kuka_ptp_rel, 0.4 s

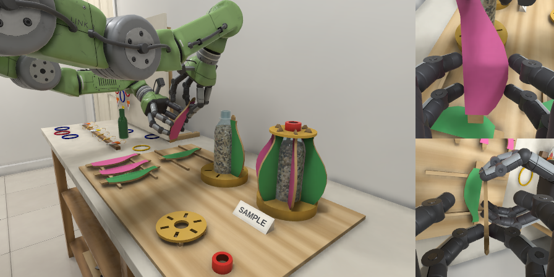R joints -6 9 58 45 162 135 55, 566 -14 950, -2 51 -86, -3 86 51, 58, tips 18 -37 147, 18 37 147, -18 9 143, -18 -6 143. L joints 6 7 45 37 98 -115 35, 567 35 882, 3 -86 -50, -100 -4 0, 45, tips 19 31 146, 18 -30 146, -18 -30 146, -18 29 146. Torso joints 704. Base. Camera 35 -583 1066, 71 65 -27, 67 -74 1

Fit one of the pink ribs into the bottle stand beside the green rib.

R: PTP_REL {A1 0.08, A2 0.01, A3 -0.05, A4 -0.03, A5 0.02, A6 -0.03, A7 -0.08}
R: GRIP(59.0)
L: PTP_REL {A1 0.08, A2 0.05, A3 -0.02, A4 -0.05, A5 0.04, A6 -0.08, A7 -0.01}
L: GRIP(46.5)
L: SET_index({index_x 0.0, index_y -1.6, index_z 0.0})
L: SET_middle({middle_x 0.0, middle_y -1.1, middle_z 0.0})
L: SET_ring({ring_x 0.0, ring_y 1.5, ring_z 0.0})
